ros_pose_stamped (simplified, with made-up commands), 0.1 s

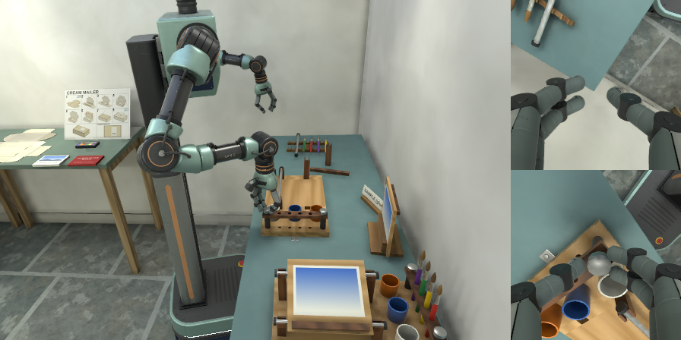R 228 -322 102, 0 0 -100, -61 79 0, 23, tips 0 -19 144, 12 19 146, -12 21 146. L 372 422 192, 15 3 -99, -97 -21 -15, 22, tips 0 20 146, 12 -19 147, -12 -19 146. Base. Camera 83 -1252 767, 11 87 -48, 99 -16 -6
right_pose: {position: {x: 0.2277, y: -0.3215, z: 0.1021}, orientation: {x: 0.325, y: -0.946, z: 0.001, w: 0.000}}
right_gripper: {position: 0.0225}
right_thumb: {thumb_x: 0.0000, thumb_y: -0.0195, thumb_z: 0.1438}
right_index: {index_x: 0.0115, index_y: 0.0193, index_z: 0.1459}
right_middle: {middle_x: -0.0115, middle_y: 0.0211, middle_z: 0.1462}
left_pose: {position: {x: 0.3724, y: 0.4224, z: 0.1921}, orientation: {x: -0.776, y: 0.626, z: -0.047, w: 0.059}}
left_gripper: {position: 0.0219}
left_thumb: {thumb_x: 0.0000, thumb_y: 0.0200, thumb_z: 0.1455}
left_index: {index_x: 0.0115, index_y: -0.0189, index_z: 0.1468}
left_middle: {middle_x: -0.0115, middle_y: -0.0189, middle_z: 0.1464}
base: {forward: 0.0000, left: 0.0000, turn_left: 0.000}

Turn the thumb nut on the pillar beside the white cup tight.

right_pose: {position: {x: 0.2283, y: -0.3211, z: 0.1016}, orientation: {x: 0.558, y: -0.830, z: 0.001, w: 0.000}}
right_gripper: {position: 0.0212}
right_thumb: {thumb_x: 0.0000, thumb_y: -0.0196, thumb_z: 0.1445}
right_index: {index_x: 0.0115, index_y: 0.0167, index_z: 0.1449}
right_middle: {middle_x: -0.0115, middle_y: 0.0214, middle_z: 0.1461}
left_pose: {position: {x: 0.3723, y: 0.4226, z: 0.1921}, orientation: {x: -0.776, y: 0.626, z: -0.047, w: 0.059}}
left_gripper: {position: 0.0216}
left_thumb: {thumb_x: 0.0000, thumb_y: 0.0198, thumb_z: 0.1457}
left_index: {index_x: 0.0115, index_y: -0.0189, index_z: 0.1467}
left_middle: {middle_x: -0.0115, middle_y: -0.0191, middle_z: 0.1463}
